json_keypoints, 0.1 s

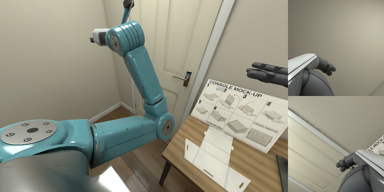R 467 -1 1311, 13 99 9, 99 -12 -12, 96, tips 15 -12 123, 21 106 124, 4 106 125. L 400 478 1354, 77 62 -15, 63 -78 0, 96, tips 15 12 123, 21 -106 124, 4 -106 125. Base. Head 41 36. Camera 128 58 1397, 61 52 -59, 65 -76 0
{"right": {"points": [451.9, -119.6, 1300.1, 409.8, 5.7, 1317.3, 524.2, -7.7, 1303.8], "thumb": [15.0, -12.0, 123.1], "index": [21.2, 105.6, 124.3], "middle": [4.0, 106.3, 125.3]}, "left": {"points": [307.7, 402.9, 1371.7, 436.4, 432.8, 1353.8, 363.2, 522.8, 1353.9], "thumb": [15.1, 11.9, 123.1], "index": [21.2, -105.6, 124.3], "middle": [4.1, -106.2, 125.3]}, "base": [0.0, 0.0, 0.000], "head": [0.709, 0.635]}

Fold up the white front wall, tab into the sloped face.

{"right": {"points": [451.8, -120.7, 1300.0, 409.7, 4.6, 1317.4, 524.1, -8.8, 1303.9]}, "left": {"points": [307.5, 401.8, 1372.1, 436.2, 431.6, 1354.3, 363.1, 521.6, 1354.4]}, "base": [6.3, 24.3, -0.010]}
